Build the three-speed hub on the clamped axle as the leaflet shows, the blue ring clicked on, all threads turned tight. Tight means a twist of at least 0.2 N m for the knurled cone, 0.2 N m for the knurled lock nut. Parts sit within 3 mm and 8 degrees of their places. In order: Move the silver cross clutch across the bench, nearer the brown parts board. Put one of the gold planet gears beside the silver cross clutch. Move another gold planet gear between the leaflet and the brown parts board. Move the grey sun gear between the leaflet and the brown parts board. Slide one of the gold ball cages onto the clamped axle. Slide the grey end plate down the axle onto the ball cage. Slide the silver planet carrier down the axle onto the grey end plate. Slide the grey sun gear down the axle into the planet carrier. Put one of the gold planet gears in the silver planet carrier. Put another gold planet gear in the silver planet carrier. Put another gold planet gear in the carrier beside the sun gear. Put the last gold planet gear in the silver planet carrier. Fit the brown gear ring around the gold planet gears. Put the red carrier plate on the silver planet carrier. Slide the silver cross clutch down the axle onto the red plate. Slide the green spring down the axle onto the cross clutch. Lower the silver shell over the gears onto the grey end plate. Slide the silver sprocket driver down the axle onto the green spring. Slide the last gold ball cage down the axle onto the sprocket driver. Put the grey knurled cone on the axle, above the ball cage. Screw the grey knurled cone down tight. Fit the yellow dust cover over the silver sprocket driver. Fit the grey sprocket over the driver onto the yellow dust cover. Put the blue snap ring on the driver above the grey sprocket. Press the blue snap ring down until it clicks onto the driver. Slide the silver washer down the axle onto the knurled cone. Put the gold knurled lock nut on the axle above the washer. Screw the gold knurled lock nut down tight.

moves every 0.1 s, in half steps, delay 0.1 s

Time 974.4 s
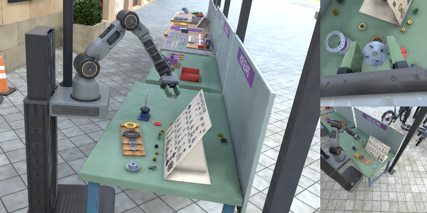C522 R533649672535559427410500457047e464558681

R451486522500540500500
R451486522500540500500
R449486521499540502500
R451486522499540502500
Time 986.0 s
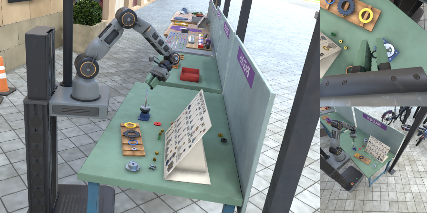C522 R501640676447571454434500575013e463555674

R484502535500508500500
R489504517
R497502505500502500500
hold
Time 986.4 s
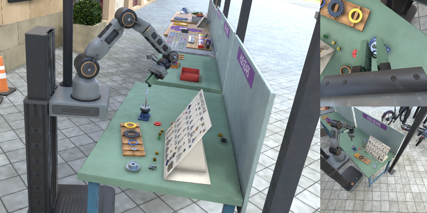C522 R499640681445571456437500578013e462555676

hold
R492502487499502502500
R482506476
R483512479
R491518489
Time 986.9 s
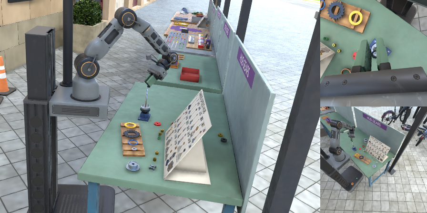C522 R496641678444570456438500578013e462554674

R499522497
R501524498
R500532500
R500546500
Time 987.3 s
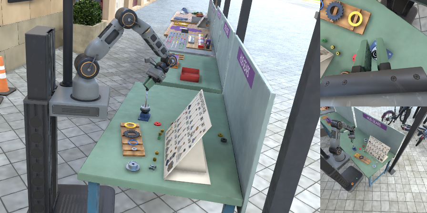C522 R496646677444570456438500578013e464556675

R500566500
R500578500
R500576500
R500566500
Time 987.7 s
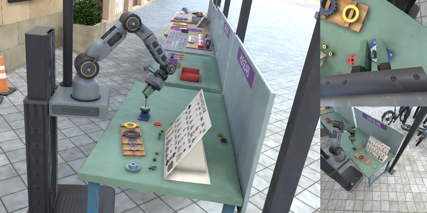C522 R496660677444570456438500578013e471563678

R500548500
R500530500
R500514500
hold
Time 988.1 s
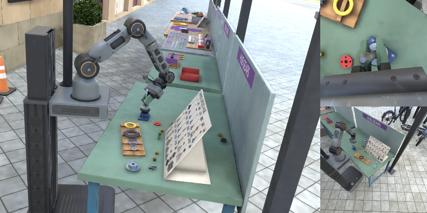C522 R496669677444570456438500578013e475567679

hold
R500500500500500500510
R500500500500500500508
hold
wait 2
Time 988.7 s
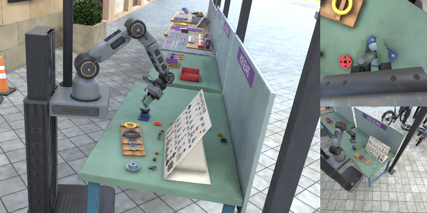C522 R496669677444570456438500578021e475567679

hold
R502496501
R510484507
R520470516500500500507
R527460521
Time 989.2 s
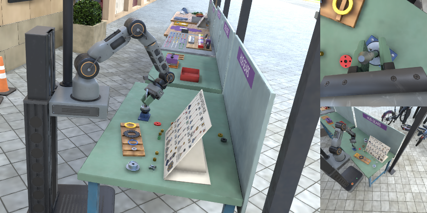C522 R497667678444570456438500578021e474567679

R529452522
R522442517
R515432510
R508416496500496500500
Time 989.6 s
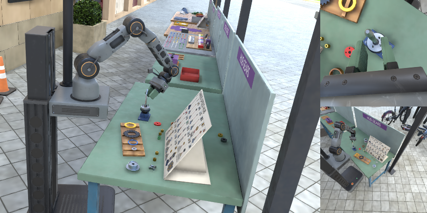C522 R502656682445571456438500578028e471563679

R505410475500494500500
R505442438499492502500
R509486405498490503500
R512522390498486503500
